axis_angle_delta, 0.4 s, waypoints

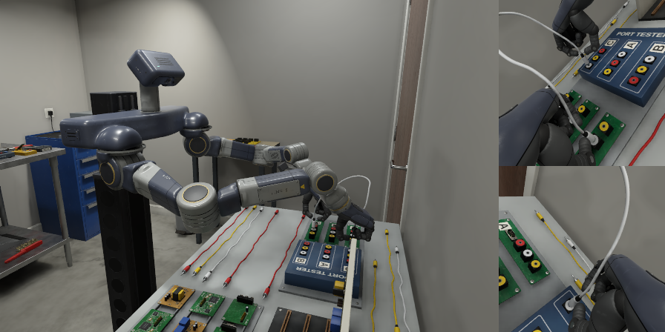R 710 -57 74, -4 13 -99, 90 43 2, 8, tips 18 30 106, 18 63 107, 6 43 73, -10 40 65, -21 39 59. L 586 74 63, -3 -13 -99, -90 43 -3, 8, tips 18 -30 107, 18 -64 108, 6 -43 73, -9 -40 65, -21 -38 58. Base. Camera 717 -922 508, -33 91 -26, 94 34 0

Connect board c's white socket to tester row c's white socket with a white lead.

right position: 0.0 -0.1 0.3; rotation: -0.86 -0.20 0.47 8.7; gripper: 0.9; thumb: 0.0 0.0 0.0; index: 0.0 0.0 0.0; middle: 0.0 0.0 0.1; ring: 0.0 0.0 0.1; little: 0.0 0.0 0.0
left position: 0.0 0.1 0.4; rotation: 0.86 -0.21 -0.47 8.8; gripper: 0.9; thumb: 0.0 0.0 0.0; index: 0.0 0.0 0.0; middle: 0.0 -0.1 0.1; ring: 0.0 0.0 0.0; little: 0.0 -0.1 0.1
base: 0.0 0.0 0.0
